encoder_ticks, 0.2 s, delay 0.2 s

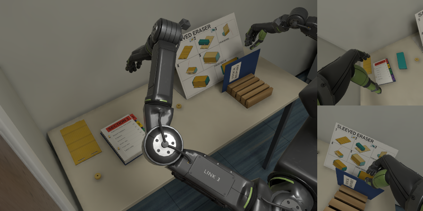R joints 107 91 -88 104 -92 59 -148, 475 -452 1036, 24 28 -93, 96 -23 18, 11, tips 15 34 125, 20 60 126, 4 60 125, -13 60 122, -27 63 109. L joints 115 20 -74 70 -105 97 -132, 572 92 1179, 0 0 -100, -100 0 0, 96, tips 15 12 123, 21 -106 124, 4 -106 125, -13 -107 122, -28 -104 102. Torso joints 336. Base. Camera 43 564 1748, 51 -48 -72, -74 -67 -7
3267,3089,1052,3227,1006,2719,364,11,15,34,125,20,60,126,4,60,125,-13,60,122,-27,63,109,3351,2279,1205,2848,854,3148,541,96,15,12,123,21,-106,124,4,-106,125,-13,-107,122,-28,-104,102,336,0,0,2048

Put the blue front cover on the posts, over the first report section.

3247,3108,1038,3223,1025,2675,315,10,15,34,125,20,59,126,4,60,126,-13,60,122,-27,63,109,3351,2279,1205,2848,854,3148,540,96,15,12,123,21,-106,124,4,-106,125,-13,-107,122,-28,-104,102,336,0,0,2048
